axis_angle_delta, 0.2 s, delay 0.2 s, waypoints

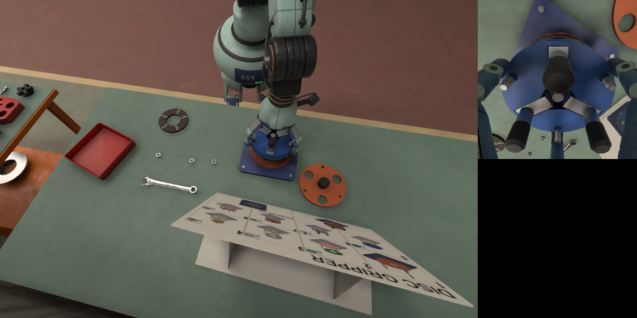R 452 40 94, -1 -1 -100, 98 -21 -1, 127, tips 0 -71 147, 63 36 147, -62 35 147. Base. Camera 806 -47 614, -48 -2 -88, 1 100 -2

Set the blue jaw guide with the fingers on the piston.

position: -0.1 0.0 0.0; rotation: -0.05 -0.95 -0.32 0.4; gripper: 14.2; thumb: 0.0 -1.1 0.0; index: 0.9 0.5 0.0; middle: -1.0 0.6 0.0
base: 0.0 0.0 0.0
